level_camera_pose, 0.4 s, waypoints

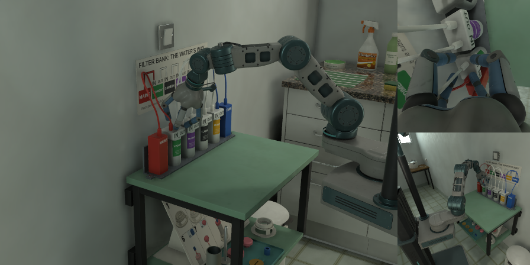R -67 551 1644, -32 88 35, -17 31 -94, 48, tips 0 -36 158, 31 0 157, 0 31 157, -34 0 157. Camera 719, 0 34 94, 100 -1 0
R483638661468588535483531406048t500500500i500500500m500500500r500500500

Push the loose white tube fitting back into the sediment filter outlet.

R485635658468588535483531406045t500504499i499500500r498500501
